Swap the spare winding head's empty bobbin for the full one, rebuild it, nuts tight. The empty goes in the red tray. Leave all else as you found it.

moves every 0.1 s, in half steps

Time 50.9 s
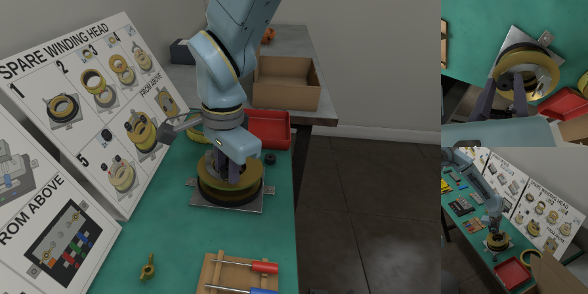C534 R501581355500600500455500589031e531468311

R516500504499610499500e479504479
R514502503500608500500e480504480
R514500500500598500500e480504477
R509500494501578499500e480504477
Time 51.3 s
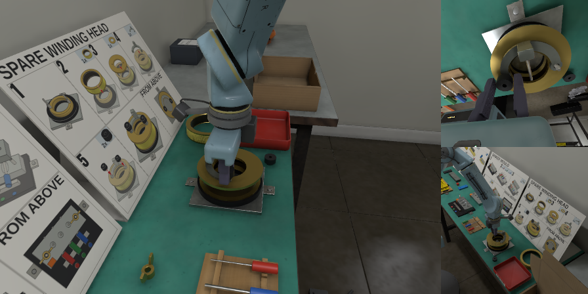C534 R504581355500600500530500595031e526469306

R504500496501544499500
R501500499500514500500
hold
hold
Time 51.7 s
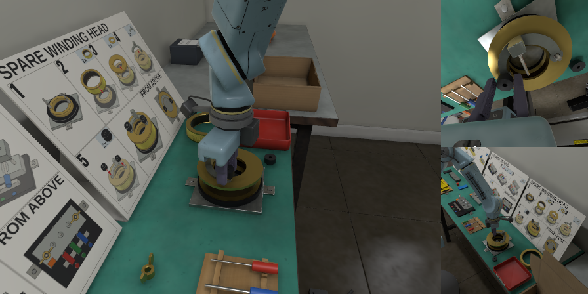C534 R504581355500600500542500591031e524469304

R499500499500500500469
R497500497500494500500
R496500499500468500500
R493500501500438500500
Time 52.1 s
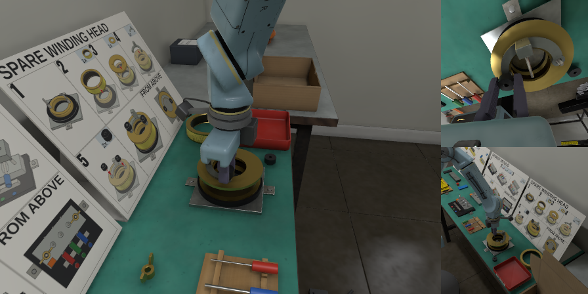C534 R504581355500600500526500596024e525469304

R492500500500414500500
R490500499499396501500
R489500497499388501500
R489500494499390501500
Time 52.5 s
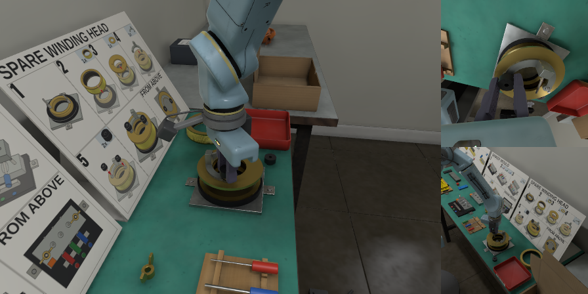C534 R501581354500600500450500587024e530468309

R492500491499392501500e531496529
R493500490499390501500e531496529
R494498489499390501500e528496526
R497498489499390501500e530498524
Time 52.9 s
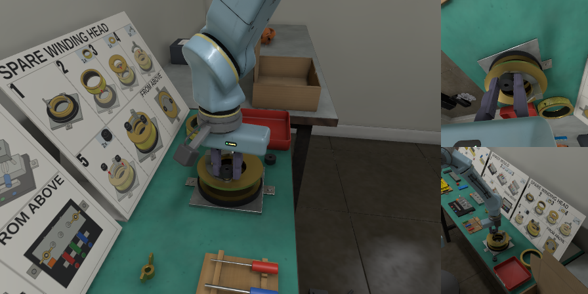C534 R500581353500600501405500531024e536467315

R499498487499388501500e530498524
R502498487499388501500e530498524
R504498487497388500500e531500526
R507498490497392500500
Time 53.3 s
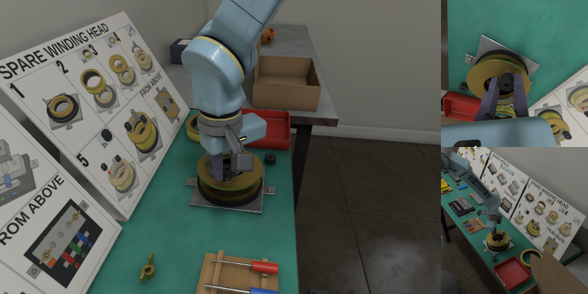C534 R500581350500600500414500449024e542467320

R509498492499388501500
R510498493499390501500
R511498494499390501500
R511498497499390501500
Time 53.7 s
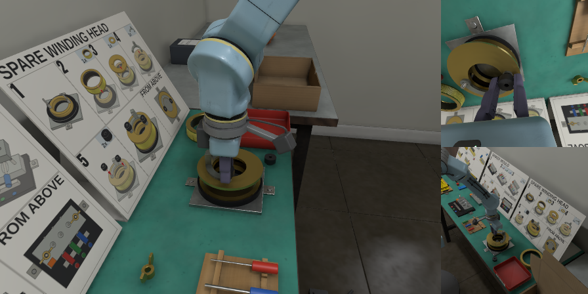C534 R502581349500600500493500400024e548467325

R511498500499392501500
R513498502497390500500e538510533
R511498506497388500500e539514534
R510498507497390500500e537514534
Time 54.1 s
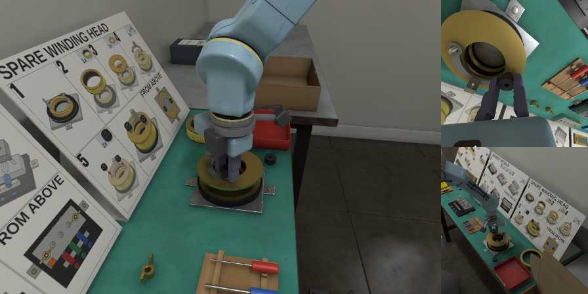C534 R505581349500600500570500429024e556469331

R508498509499390501500e535516533
R507498510499396501500e531518531
R504498510499408499500e527518527
R503498509499422499500
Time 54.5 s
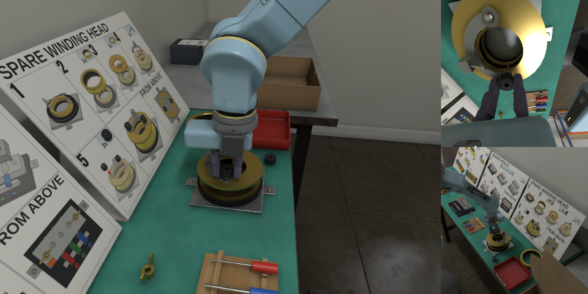C534 R506581351500600500600500496024e562473337

R501498504500454500500
R501498501500486500500
hold
hold
R504498501499500499510
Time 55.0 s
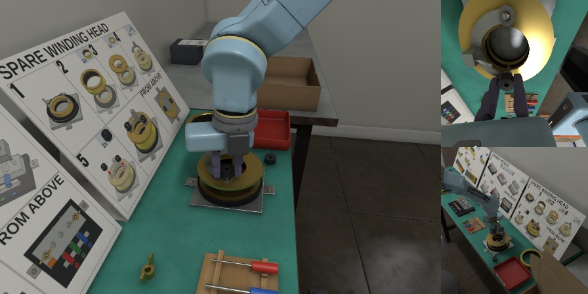C534 R506581352500600501600500509024e564474339

R508498500499506499507
R507500496500534500500
R500500492500562500500
R497500489500584500500
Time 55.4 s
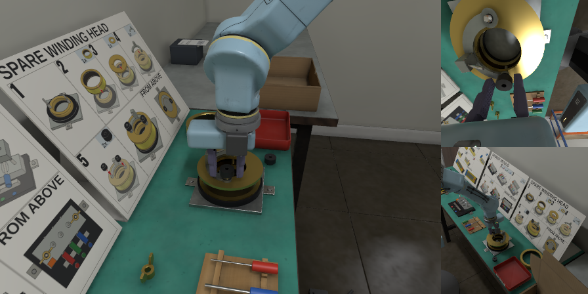C534 R506581351500600500599500485034e563472337

R496500487500598500500
R493500487500606500500
R490500490501606499500
R489500491501606499500
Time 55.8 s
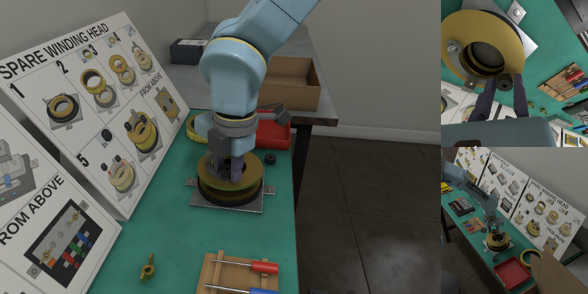C534 R505581348500600500559500419031e556469330

R486500494500608500500e469492477
R486500497500612500500e470494479
R486500500500612500500e468496476
R484500501501612499500e465496473
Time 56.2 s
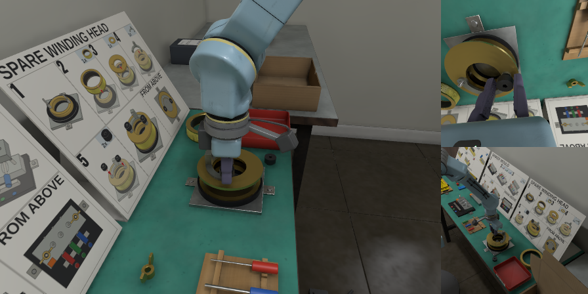C534 R502581348499600500479500402031e549467325

R486500506501610499500
R487500510500610500500
R490500513500612500500
R494500511499610499500
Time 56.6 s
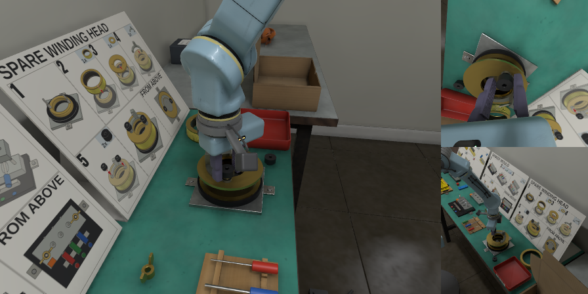C534 R499581350500600500413500451031e542467319

R496500513499610499500
R498500516501608499500
R503500514501610499500
R504500513500610500500e480504483
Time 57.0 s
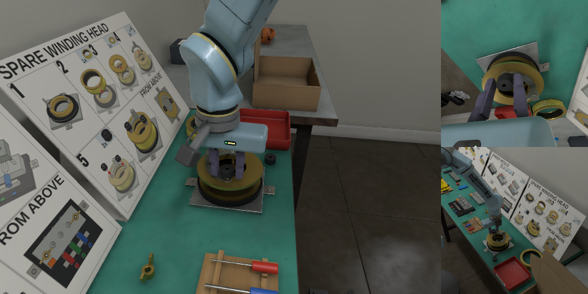C534 R499581353500600500406500534031e535467314

R507500513500610500500e482504484
R511500511500610500500
R513500507500608500500
R516500504499610499500
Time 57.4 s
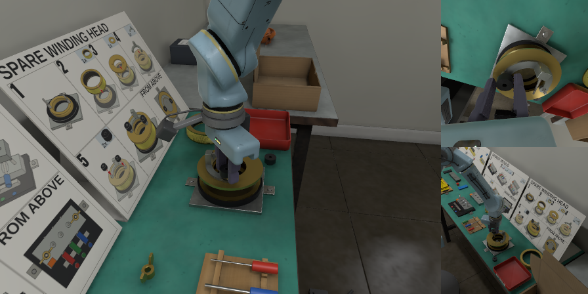C534 R501581355499600500462500593031e530468310

R513500502500610497500
R513502499501598499500
R510502496500578500500
R506500497500548500500
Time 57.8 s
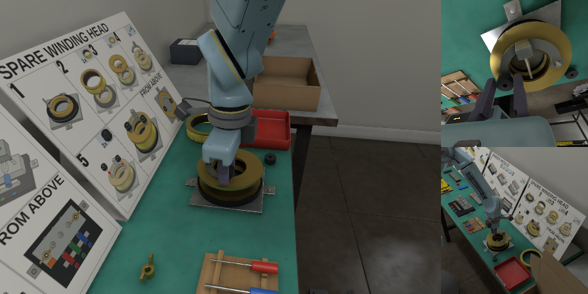C534 R504581355500600500535500594031e524469304

R501500499500516500500
R501500499500502500500
Re507496504
hold
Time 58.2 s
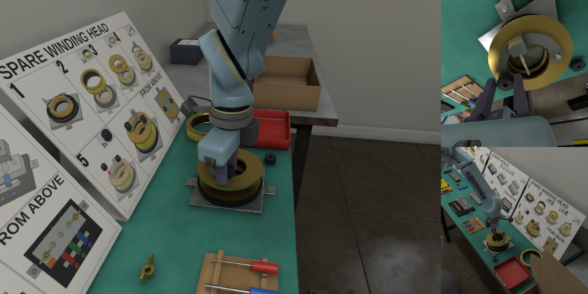C534 R504581355500600500542500591031e524469304

hold
R499500499500500500469
R499500499500496500500
R494500500500468500500
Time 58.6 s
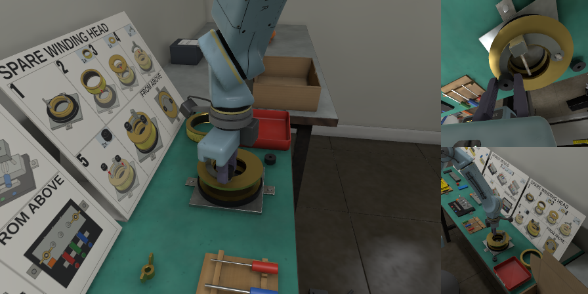C534 R504581354500600500541500591025e525469304

R493500501500438500500
R490500501500412500500
R489498500499396501500
R489498497499390501500
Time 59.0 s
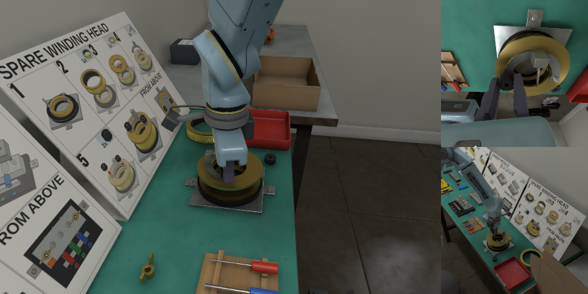C534 R502581355500600500480500598024e529468308

R489498494499390501500
R490498493499388501500e531496529
R490498490499388501500e532496530
R494498489499388501500
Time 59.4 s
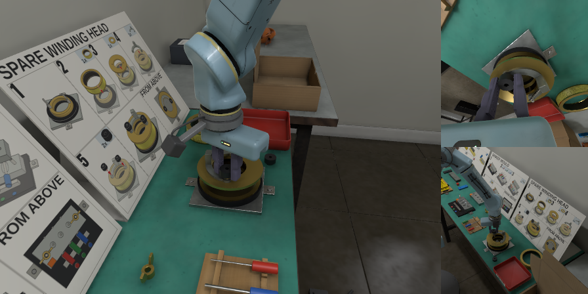C534 R500581353500600500414500550024e535467314

R496498487499388501500
R499498487499390501500
R502498487497390500500
R504498487497390500500
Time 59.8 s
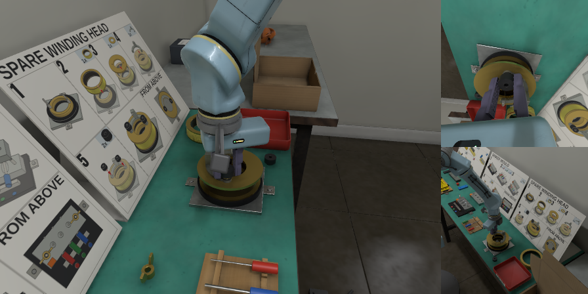C534 R500581351500600501402500478024e540467318

R506498489499390501500
R509498492499388501500
R510498493497388500500e538504530
R511498494497390500500e539504531
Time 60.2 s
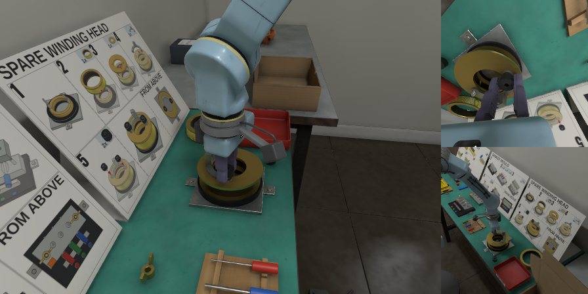C534 R501581349500600500462500407024e547467324

R513498499499390501500e537506529
R514498500499388501500e535506530
R514498503499388501500e537510531
R511498506497390500500e537512531
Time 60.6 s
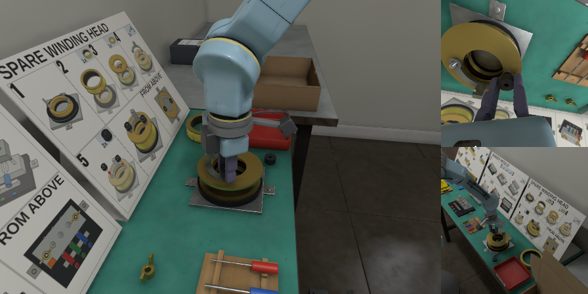C534 R504581349500600501544501410024e554468330

R510498507499390499500e534516531
R508498509500392500500
R506498511497394500500
R504498510499406499500
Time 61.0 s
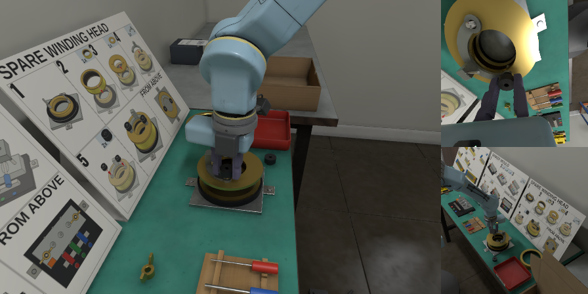C534 R505581351500600500596500472024e561472336

R501498510500424500500
R501498507500454500500
hold
hold
